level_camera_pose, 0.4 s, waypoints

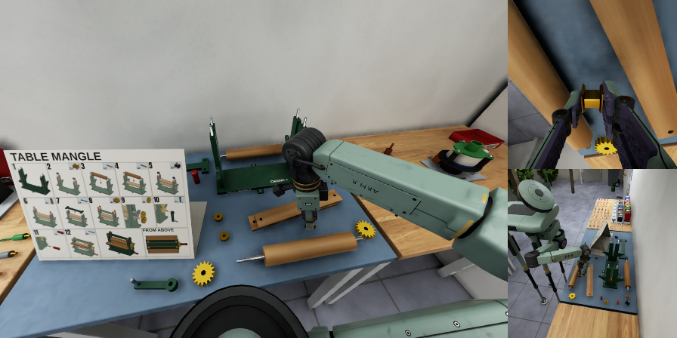R 161 458 275, 23 97 -9, 20 5 98, 25. Base. Camera 516, 0 68 73, 100 0 0
R540614319523597491520505598025 B500500500

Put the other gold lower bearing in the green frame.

R523589330517599497478507597000
